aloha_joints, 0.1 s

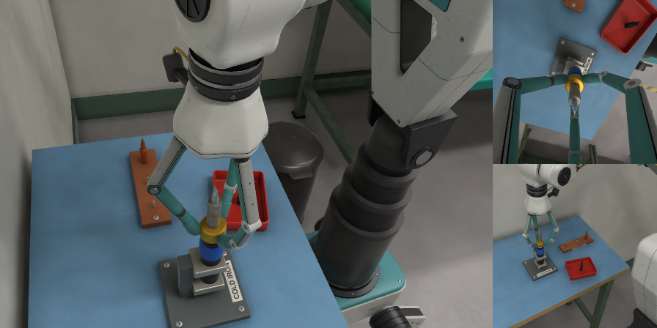R joints 113 5 -89 111 106 -86 -60, 429 167 146, 0 0 -100, -97 24 0, 25, tips 0 -19 199, 16 10 199, -17 9 199. Torso joints 257. Camera 543 452 565, -32 -63 -71, -93 36 10
[1.977, 0.080, -1.558, 1.934, 1.846, -1.505, -1.054, 0.14, 0.000, -0.019, 0.199, 0.016, 0.010, 0.199, -0.017, 0.009, 0.199, 0.257]

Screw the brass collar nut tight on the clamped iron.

[2.038, 0.075, -1.613, 1.932, 1.889, -1.437, -0.405, 0.06, 0.000, -0.006, 0.194, 0.000, 0.000, 0.193, -0.001, 0.000, 0.193, 0.258]
